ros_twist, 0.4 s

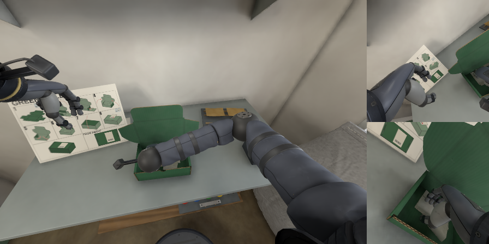R 449 70 872, 0 0 -100, 100 3 0, 38, tips 15 20 125, 21 73 126, 4 73 125, -13 70 122, -28 75 109. L 446 250 1175, 0 0 -100, -100 0 0, 40, tips 15 -19 124, 24 -74 125, 6 -74 125, -10 -40 66, -21 -39 60. Base. Camera 131 -13 1427, 70 -11 -71, -16 -99 0

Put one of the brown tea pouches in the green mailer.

right_twist: {linear: {x: -0.002, y: -0.005, z: 0.088}, angular: {x: 0.00, y: 0.00, z: 0.00}}
right_gripper: {position: 0.040}
right_thumb: {thumb_x: 0.000, thumb_y: 0.000, thumb_z: 0.000}
right_index: {index_x: 0.000, index_y: 0.000, index_z: 0.000}
right_middle: {middle_x: 0.000, middle_y: 0.000, middle_z: 0.000}
right_ring: {ring_x: 0.000, ring_y: 0.006, ring_z: 0.000}
right_little: {little_x: 0.000, little_y: 0.004, little_z: -0.001}
left_twist: {linear: {x: 0.000, y: 0.000, z: 0.000}, angular: {x: 0.00, y: 0.00, z: 0.00}}
left_gripper: {position: 0.040}
left_thumb: {thumb_x: 0.000, thumb_y: 0.000, thumb_z: 0.000}
left_index: {index_x: 0.000, index_y: 0.000, index_z: 0.000}
left_middle: {middle_x: 0.000, middle_y: 0.000, middle_z: 0.000}
left_ring: {ring_x: 0.000, ring_y: 0.000, ring_z: 0.000}
left_little: {little_x: 0.000, little_y: 0.000, little_z: 0.000}
cmd_vel: {linear: {x: 0.000, y: 0.000}, angular: {z: 0.000}}
